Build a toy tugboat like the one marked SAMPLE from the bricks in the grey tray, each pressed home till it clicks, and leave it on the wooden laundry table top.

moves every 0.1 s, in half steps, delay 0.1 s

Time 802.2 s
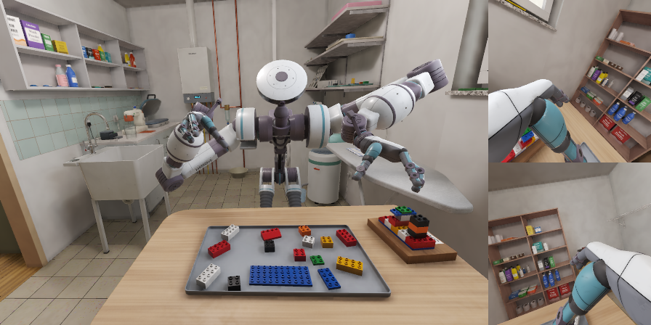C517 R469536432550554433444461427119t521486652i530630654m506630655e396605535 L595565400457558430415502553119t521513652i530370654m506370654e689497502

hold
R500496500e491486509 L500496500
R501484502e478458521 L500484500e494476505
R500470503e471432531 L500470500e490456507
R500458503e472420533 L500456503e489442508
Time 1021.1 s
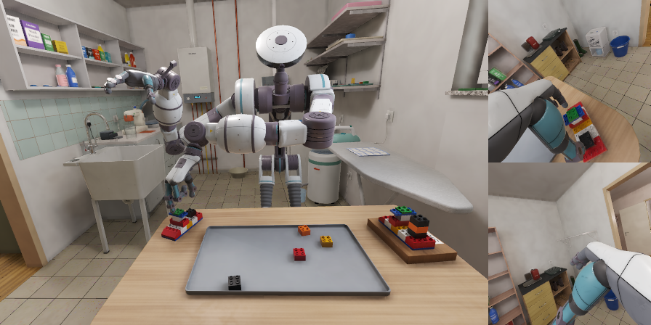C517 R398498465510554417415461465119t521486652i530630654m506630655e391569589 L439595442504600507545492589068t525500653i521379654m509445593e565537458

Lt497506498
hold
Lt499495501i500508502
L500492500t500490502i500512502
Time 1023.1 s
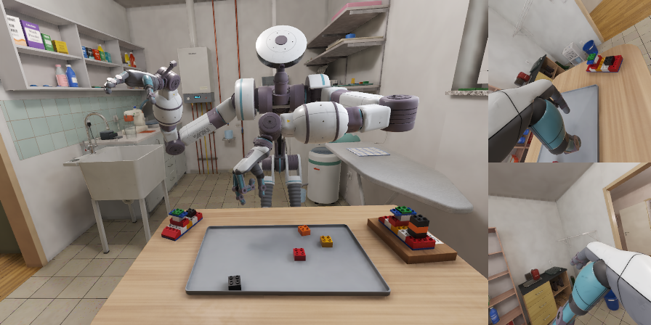C517 R398498465510554416415461465119t521486652i530630654m506630655e391569589 L506588429514596478585499552036t521481653i521404655m509446593e635525454

L609510480489526498500e618488550
L609516480489526498500e614492555
L605522481489526498500e607494558
L591528483490522500500e587498555
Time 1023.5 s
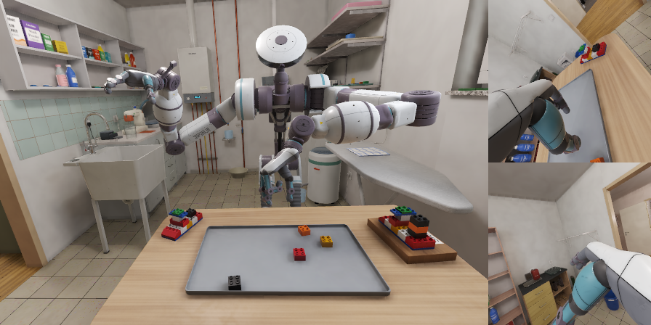C517 R398498465510554417415461465119t521486652i530630654m506630655e391569589 L528590425510594466594502534036t521481653i521404655m509446593e660523464

L574534486493516500500
L552542490497510500500
L531542492
L515532497500502500500
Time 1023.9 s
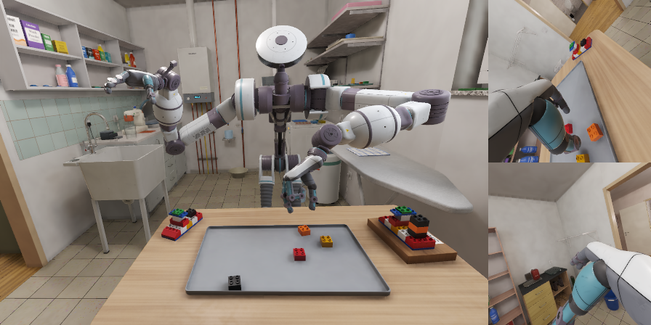C517 R398497466510554417415461465119t521486652i530630654m506630655e391569589 L544596422506591460598504522036t521481653i521404655m509446593e675524474

L504522499
hold
hold
L500500500
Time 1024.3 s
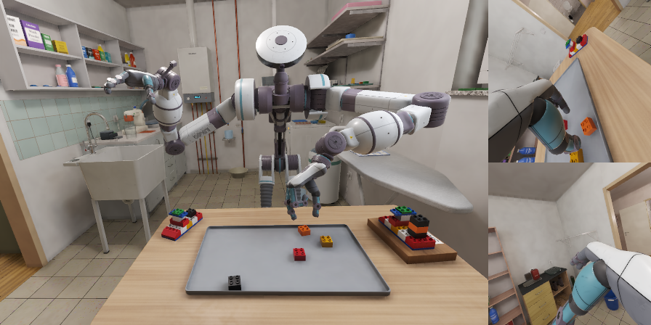C517 R398498465510554417415461465119t521486652i530630654m506630655e391569589 L546601421505591460598504521036t522481653i521404655m509446593e676526476

hold
L500502500t500499500i500501500
L500508500t500495500i500505500
L498518501
L498536501t500496500i501505500
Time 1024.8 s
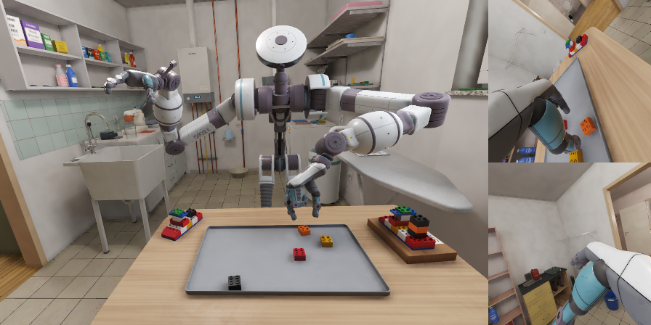C517 R398498465510554417415461465119t521486652i530630654m506630655e391569589 L546602421505591460598504521034t522480653i521405655m509446593e676527476

L500548500500502500500t500496500i501505500e494520499
L502550499t500496500i501505500
L500540500t500496500i500505500
L501530502t500496500i500504500
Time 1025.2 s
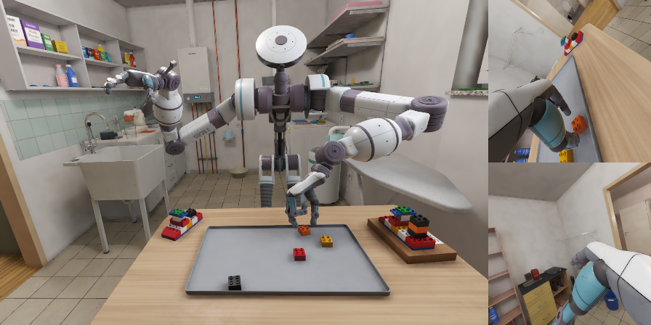C517 R398498465510554417415461465119t521486652i530630654m506630655e391569589 L546611421505591460598503520025t522474653i523412655m509446593e675531475

L500518500t499496500i500504500
L500508500t500496500i501505500
L500504500t500495500
Lt500495500i500504500
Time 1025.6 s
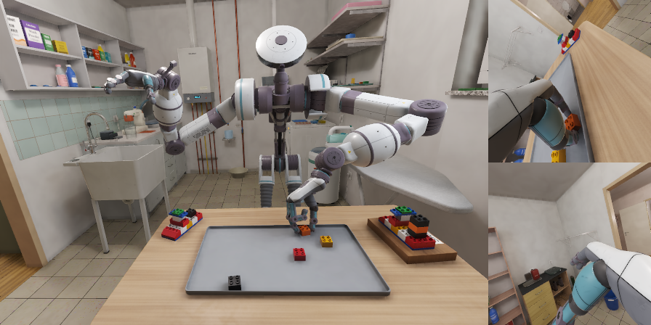C517 R398498465510554417415461465119t521486652i530630654m506630655e391569589 L546615421505591460598503520018t521470653i523417655m509446593e674534476

Lt500499500i500501500
Lt501490497i501511497m500500498
Lt502478493i503522492m500500496
L500500500t503472491i505527490
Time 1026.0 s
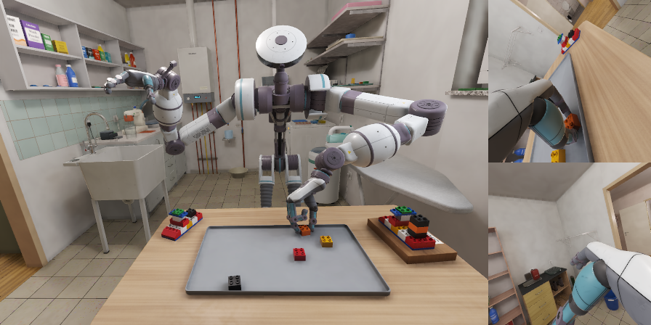C517 R398498465510554417415461465119t521486652i530630654m506630655e391569589 L546615421505591460598503520014t521467653i523420654m509446592e674534476

L500492500t502479494i503520494m500500496
L500484500t502487497i502513497m500500496
L497470500i501512497m500500496
L494456502m500500496
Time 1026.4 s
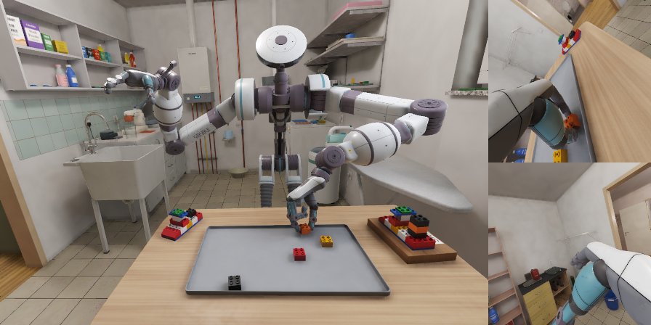C517 R398498465510554417415461465119t521486652i530630654m506630655e391569589 L546613421505591460598504520013t521466653i523420655m509446586e675533476

L482442506499504498500t501487497i502513496m500500496e493462488
L465438510500510500500
L442442515500514500500t501485497i502515496m500500497
L422454522502516499500t501487497i502513497m500499497
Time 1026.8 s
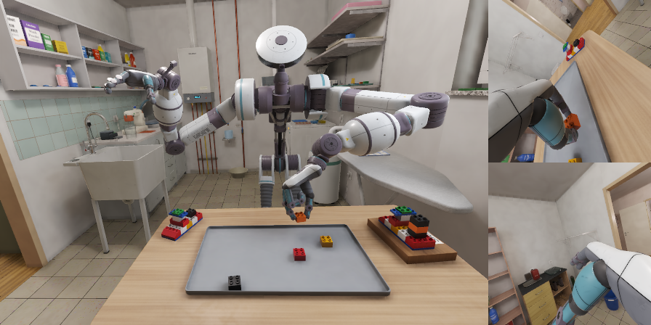C517 R398497465510554417415461465119t521486652i530630654m506630655e391569589 L541601423503591459599504515013t521466653i523420654m509446582e673526474

L406468527502518499500e431480453
L400482529500520500500t502487497m500499498e423484452
L395492529500522500500i502513496m500499499
L396500531500520500500
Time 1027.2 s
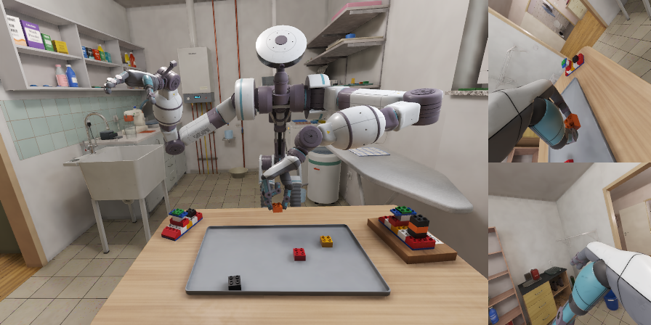C517 R398498465510554417415461465119t521486652i530630654m506630655e391569589 L521595428498591459600503502014t521466653i523420655m509445579e660522465

L395500529500520500500
L396504531500520500500e410500464
L395504529498520501500e408494468
L395504529500520503500t502485496i502514496
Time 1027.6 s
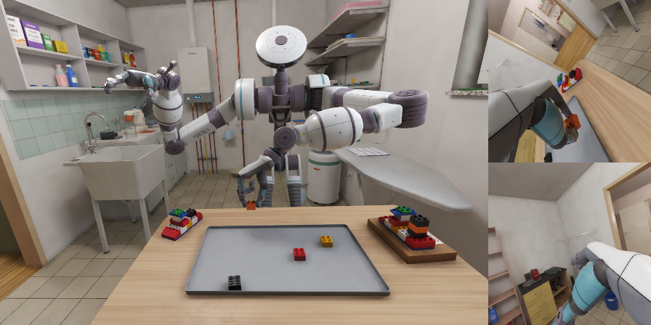C517 R398498465510554417415461465119t521486652i530630654m506630655e391569589 L499596434493591460599502487014t521467653i523420654m509444578e641522456

L395504529501522502500t502482495i503518495
L398504530500522500500t502478494i503521494
L395502529500520500500t502479494e401496483
L395504529500520500500i503521493e400496489
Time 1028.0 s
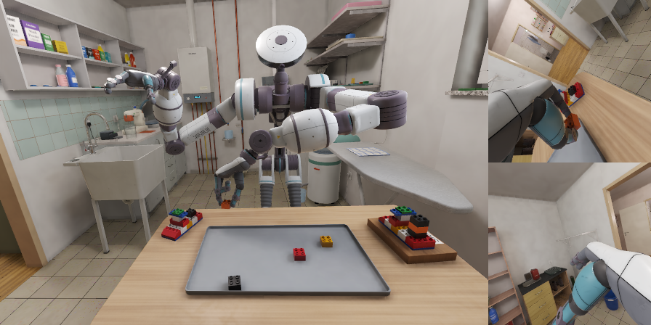C517 R398498465510554417415461465119t521486652i530630654m506630655e391569589 L477597441487591462596503472014t521466653i523420655m509444578e621522451

L397504528500520503500t502482495i503518494e401498493
L401502527500518503500t503479494i504521493
L413506526500516500500t503475493i504523492
L422504522500512500500t503472491i504526490
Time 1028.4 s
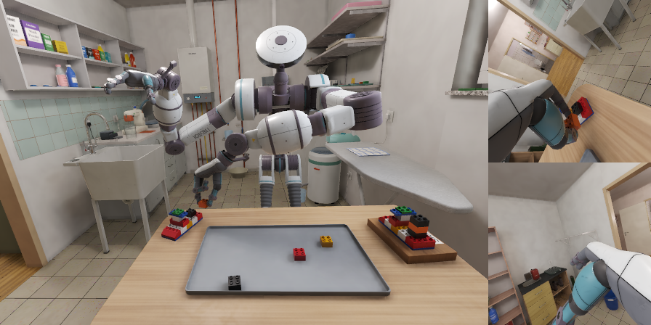C517 R398498465510554417415461465119t521486652i530630654m506630655e391569589 L455598447481592464591503460014t521466653i524421655m509444578e600521449

L439506517t504469489i505529488e440508506
L452506512500502503500e455506506
L473508507t504472491i504527490
L491512504t504479494i499521493m500500499
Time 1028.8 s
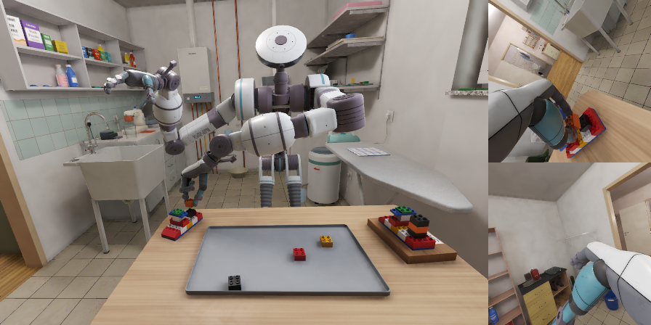C517 R398498465510554417415461465119t521486652i530630654m506630655e391569589 L443599450480591465590503456012t520465653i528421655m509444578e586522451

L499510498t504486497i498514496m500499498
Lt504487497i500512496m500500499
L500502500
Lm500500501
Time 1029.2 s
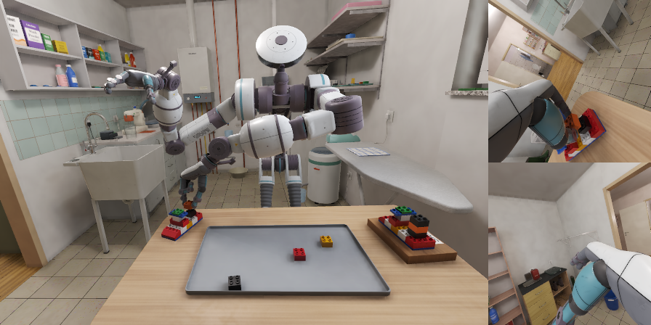C517 R398498465510554417415461465119t521486652i530630654m506630655e391569589 L442600450479591465590504456014t522467653i523420654m509444577e585524451

hold
hold
L500504500500502500500
L498508501500506503500
L498514501
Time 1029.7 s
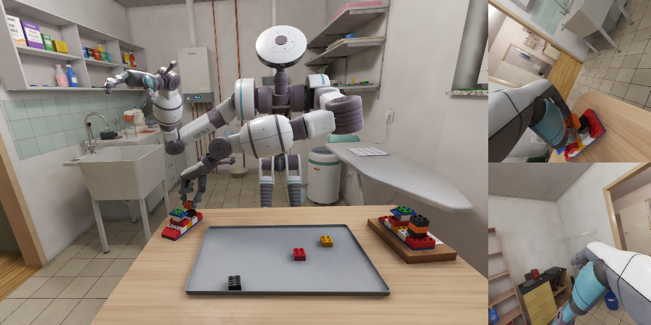C517 R398498465510554417415461465119t521486652i530630654m506630655e391569589 L442601450479591465589504455014t522466653i523420654m509444578e585524451

L500514500
L500512500
L500510503
L500508503
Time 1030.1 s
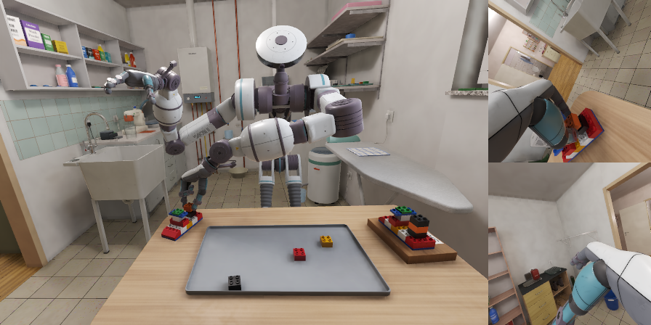C517 R398498465510554417415461465119t521486652i530630654m506630655e391569589 L442603450477591465588505454014t522466653i523420654m509444578e585527451

L500504500
hold
Lt501484496i502516496
Lt501486496i502515496
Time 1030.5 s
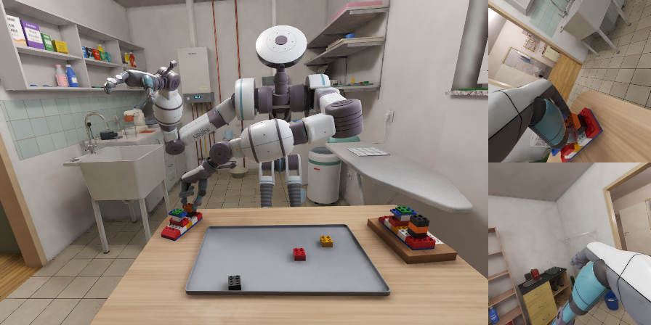C517 R398498465510554417415461465119t521486652i530630654m506630655e391569589 L442604450477591465588505454014t522466653i523420654m509444578e585527451

Lt502482495i503518495
Lt502479494i503521493
L500502500t502476493i504524492
Lt503472490i505529489
L500506500t503475492i505526491
L500508500501502502500t503472491i505528490
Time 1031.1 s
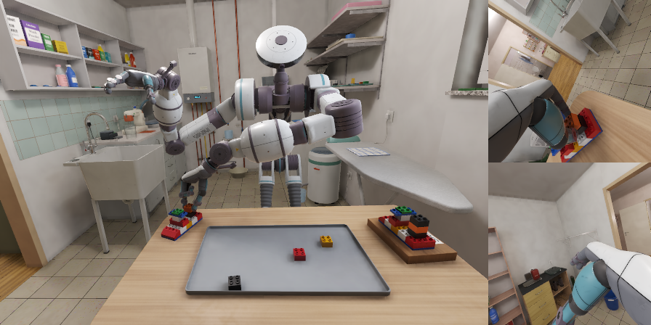C517 R398498465510554417415461465119t521486652i530630654m506630655e391569589 L442604450477591465588505454014t522466653i523420654m509444578e585527451

L500512500t503471490i505530488
L502516499
L500518497
L500522497t505471491
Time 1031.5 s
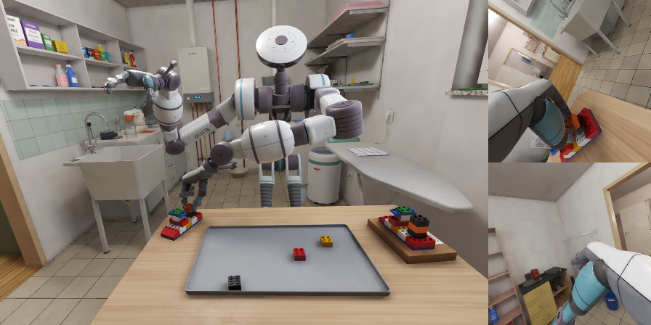C517 R398497466510554417415461465119t521486652i530630654m506630655e391569589 L442605451476591466588506453013t520465652i523420654m509444578e585528451

hold
L500518497
Lt504470490i505530489
hold
L500516497
L499512496
L499508496
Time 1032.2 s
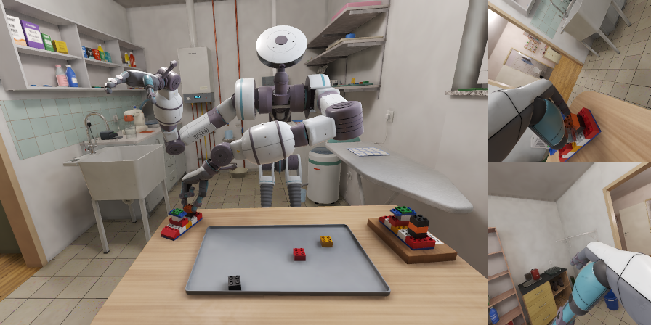C517 R398497466510554417415461465119t521486652i530630654m506630655e391569589 L442606451476591466588506453013t520465652i523420654m509444578e585529451

L500506497
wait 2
L499504498t503477493i504523492
L500502500t501492498i501508498
L500500500t500501500i500499500
hold
L500494500e499488498
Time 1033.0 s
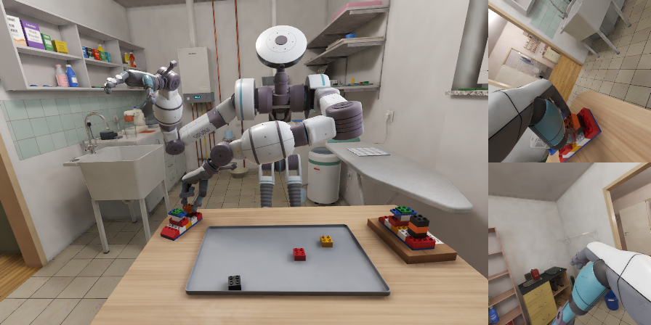C517 R398498465510554417415461465119t521486652i530630654m506630655e391569589 L442605451476591466588506453015t520466652i523419654m509444578e585529451

L500486500t500501500i500500499
L502470499t500502500i500498500
L502458496500498500500t501507500i499493500m500501504
L510452483t501510500i499489500m500501507
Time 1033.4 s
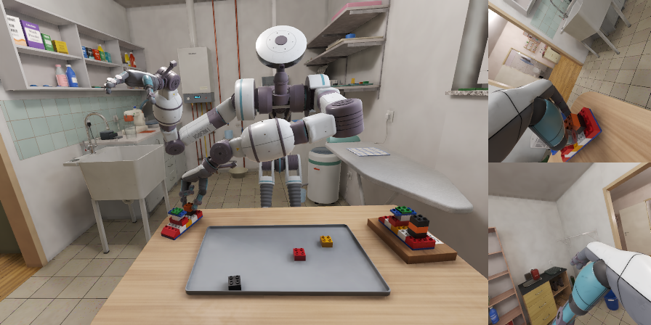C517 R398498465510554417415461465119t521486652i530630654m506630655e391569589 L442602451476591466588505453018t520468653i523417654m509444578e586526451

L518458467500496500500t501511500i499488500m500500507
L530472446500490500500m499500507e531476495
L539480427498486501500m499500507e536480496
L547488411497482500500m500501506e542486497
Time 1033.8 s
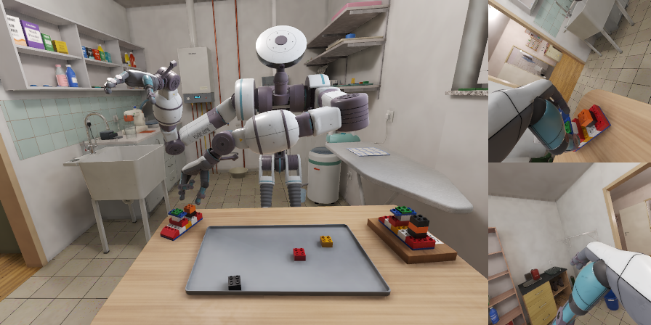C517 R398498466510554417415461465119t521486652i530630654m506630655e391569589 L446594444477591465590505456035t521480653i522404654m509444586e590521450

L551494406497480500500m500501504e540492498
L552500405497480500500e540496498
L552502405497480500500e539498499
L552506405497480500500e534500500
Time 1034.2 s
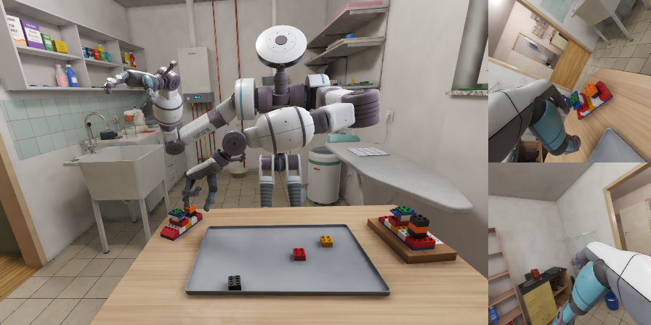C517 R398498465510554417415461465119t521486652i530630654m506630655e391569589 L456592425482590461595505469036t521481653i522403654m508446592e599519449

L551504404496480501500e530500500
L553504402496478501500e524500500
L553506402497478500500e523502501
L552506405497480500500e518502501
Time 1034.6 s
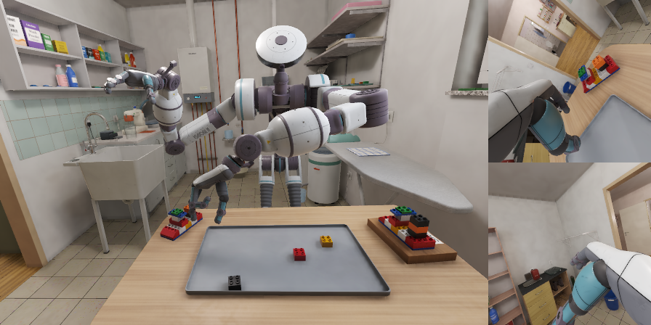C517 R398498465510554417415461465119t521486652i530630654m506630655e391569589 L468593405489589457598505483036t521481653i522403654m508446593e605519449

L551506406497480500500e513502501
L551508406497480500500e508504501
L549514408496480498500e507508503
L543514417494484499500e500510500
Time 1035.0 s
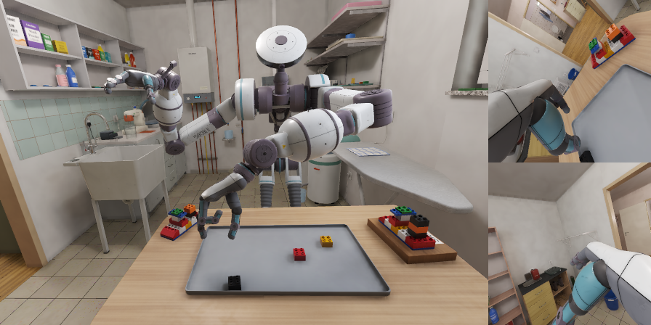C517 R398498465510554417415461465119t521486652i530630654m506630655e391569589 L479595385495589455600504498036t521481653i522403654m508446593e608520449

L537520431497486500500e498514501
L528522447e496514501
L520522463497496500500e496516501
L512524479e496516501
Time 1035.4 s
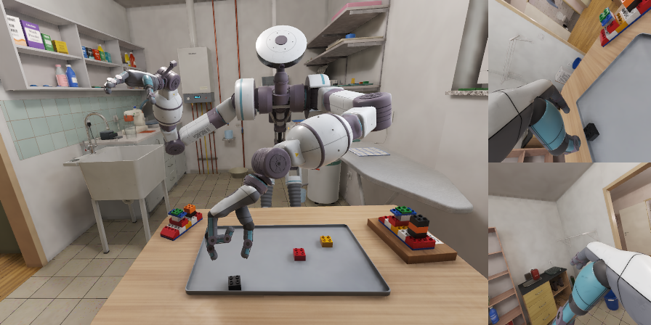C517 R398497465510554417415461465119t521486652i530630654m506630655e391569589 L487598370500588453600504507036t521481653i522403654m508446593e607523450

L503516490
L500506497
hold
L500500500
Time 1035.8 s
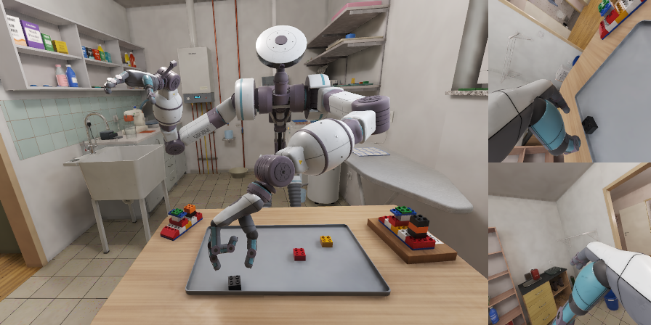C517 R398498465510554417415461465119t521486652i530630654m506630655e391569589 L489602367501588452600503508036t521481653i522403654m508446593e607525450

hold
L500502500t500498500i500501500
L500510500t500495500i500504500
L498520501
L498538501t500496500i500504500
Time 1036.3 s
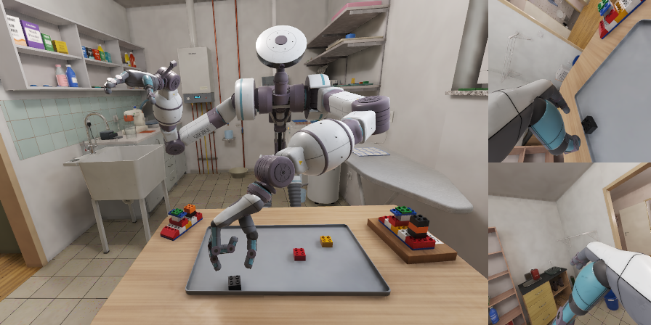C517 R398498465510554417415461465119t521486652i530630654m506630655e391569589 L489602367501588452600503508034t521479653i522404654m508446593e607526450

L498550501t500497500i500504500
L500550500i500504500
L500538500500500500500t500497500i500504500e491518501
L500528500i500504500e494510502
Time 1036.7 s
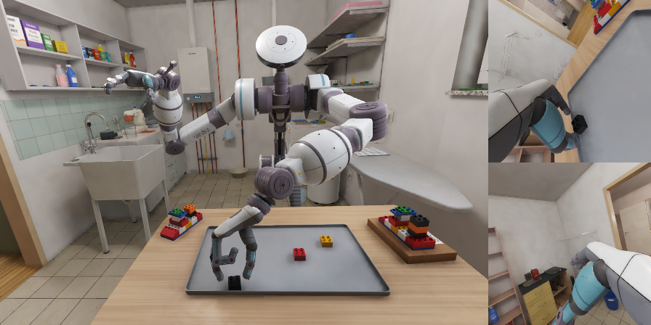C517 R398498465510554417415461465119t521486652i530630654m506630655e391569589 L489611367501588452600503508027t521475653i522409654m508446593e605531451

L500518500t500497500i500504500
Lt500497500i500504500
Lt500497500i500504500
Lt500497500i500504500
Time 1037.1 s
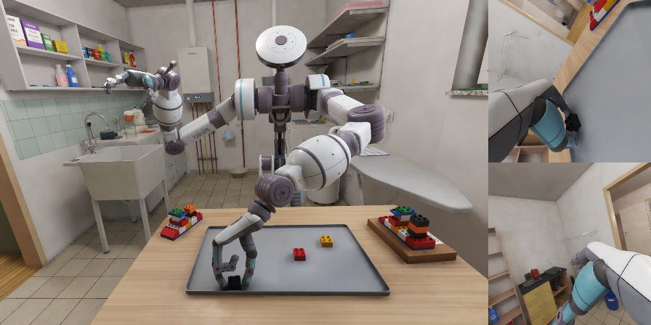C517 R398498465510554417415461465119t521486652i530630654m506630655e391569589 L489616367501588452600503508022t521472653i522414654m508446593e604533451

Lt500497500i501504500
Lt500497500i501504500
Lt500497500i501504500
Lt500501500i500499500
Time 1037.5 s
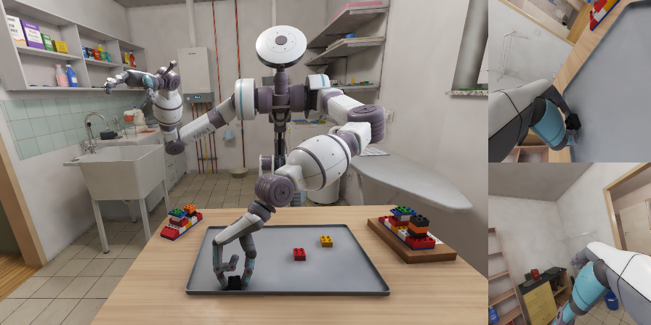C517 R398498465510554417415461465119t521486652i530630654m506630655e391569589 L489616367501588452600503508016t522469653i523418655m508446593e604533451

L501492502t501490498i501510497m500500499
L501484502t502478494i503522493m500501496
L498466501t503469490i505530489
L496452505500502500500m500500496
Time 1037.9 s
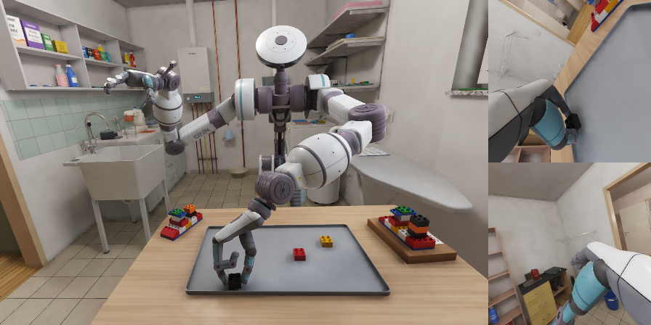C517 R398498465510554417415461465119t521486652i530630654m506630655e391569589 L489613367501588452600503508013t522467653i524421654m508446590e605532451

L492434513500506500500t503469490m500500496e512462496
L486428528502510499500i503529489m500500496e512456496
L475428548502514499500t505470490m500500496e512458496
L465442567502518499500e510468497
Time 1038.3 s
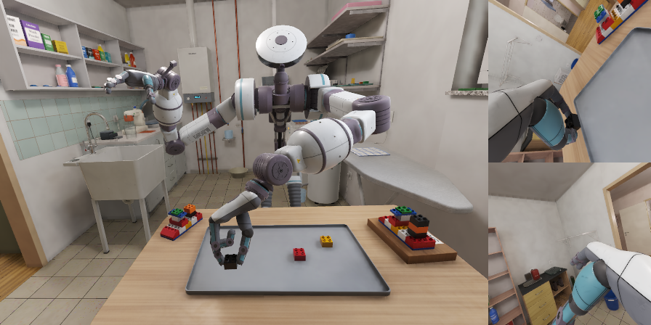C517 R398497465510554417415461465119t521486652i530630654m506630655e391569589 L486599371499588452600503503012t520466653i523421654m508446585e607525450

L456456582500520500500m500500496e506474498
L450470591500520500500e499480498
L449488596501520502500m500499497e494490499
L447498598503520500500
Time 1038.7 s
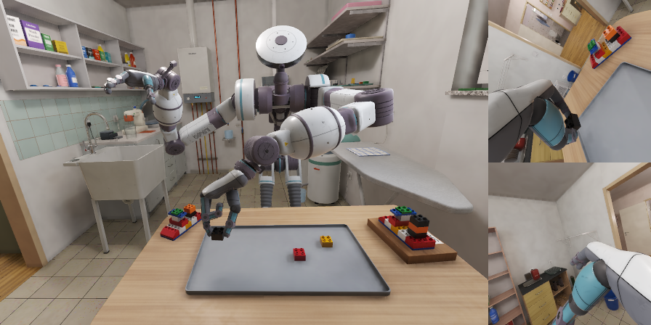C517 R398498465510554417415461465119t521486652i530630654m506630655e391569589 L477591388492588453599503489012t521466653i523421654m509446581e609519449

L446502596502520499500
L446506596500520500500m500499499e477502499
L447506598500520500500e474500499
L447504598500520500500e470502500
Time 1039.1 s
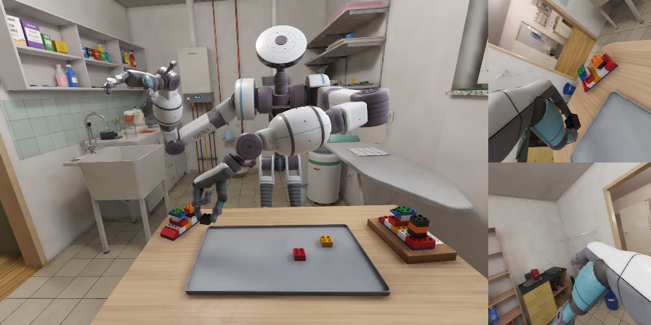C517 R398498465510554417415461465119t521486652i530630654m506630655e391569589 L465591409485588454597503475013t521466653i523421654m509445579e605519449

L447504598502520499500e466504500
L446504596503520500500e461504501
L448506595503520500500e461506501
L450506591500518500500e460506502
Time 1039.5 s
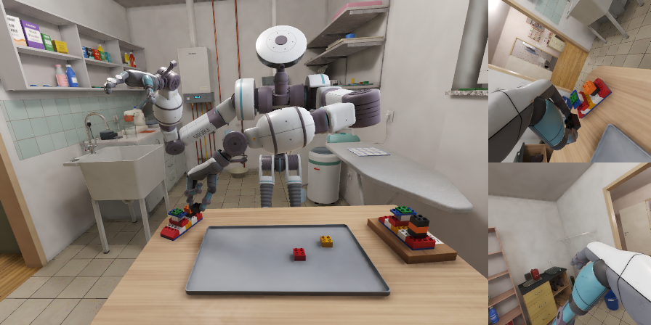C517 R398498465510554417415461465119t521486652i530630654m506630655e391569589 L454592429479588457592503461013t521466653i523421654m509444579e598519449

L455506585500516500500e461506504
L461506573500512500500e464504504
L470508557e468506504
L475510543501504502500e477508502
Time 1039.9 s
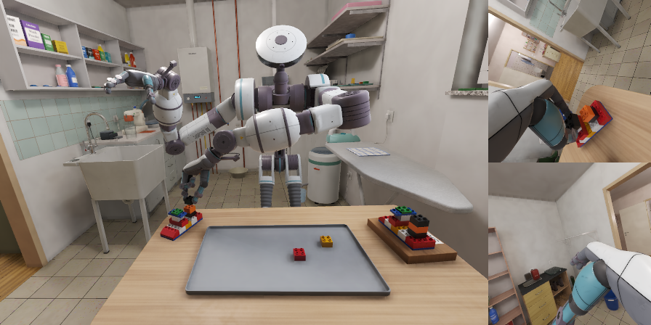C517 R398498465510554417415461465119t521486652i530630654m506630655e391569589 L444593446475588459588503452013t521466653i523421654m509444579e590520450

L485508523501502502500e487508502
L494510509
L500508503
hold
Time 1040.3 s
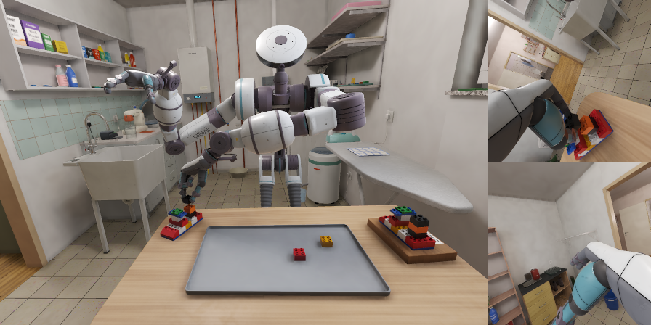C517 R398498465510554417415461465119t521486652i530630654m506630655e391569589 L441595450474588460587503451013t521466653i523421654m509444579e586522450

hold
L500500497t506469490
hold
hold
hold
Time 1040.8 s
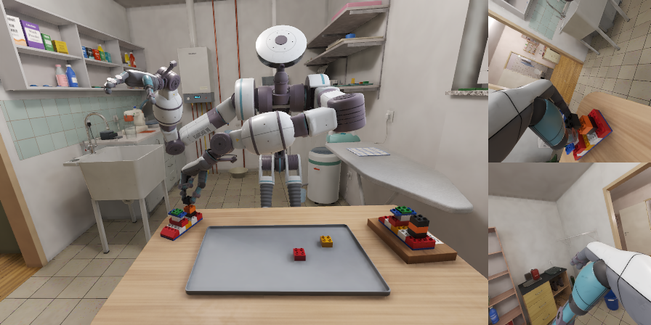C517 R398498465510554417415461465119t521486652i530630654m506630655e391569589 L442596450474588460587503451013t522466653i523421654m509444579e586522451

L500504500503496500500
L499508498503494500500
L499512498503496500500
L499514498503498500500
